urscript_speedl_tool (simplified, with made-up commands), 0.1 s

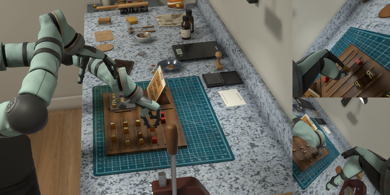R -181 626 1246, 0 100 0, 96 0 27, 81, tips 13 -10 103, 18 89 104, 3 90 105. L -38 893 1396, -1 100 0, -100 -1 -9, 4, tips 12 -27 104, 13 -51 105, 5 -36 57. Base. Camera 952, -3 49 87, 100 6 0

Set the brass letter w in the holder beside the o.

right: speedl(in_tool([0.000, 0.000, 0.000, 0.00, 0.00, 0.00]), a=5)
right: rq_move(0)
right: set_thumb([0.000, 0.000, 0.000])
right: set_index([0.000, 0.000, 0.000])
right: set_middle([0.000, 0.000, 0.000])
left: speedl(in_tool([-0.137, 0.051, -0.027, -0.14, -0.03, 0.00]), a=5)
left: rq_move(255)
left: set_thumb([0.000, 0.000, 0.000])
left: set_index([0.000, 0.000, 0.000])
left: set_middle([0.000, 0.000, 0.000])
set_base([0.000, 0.000, 0.00])
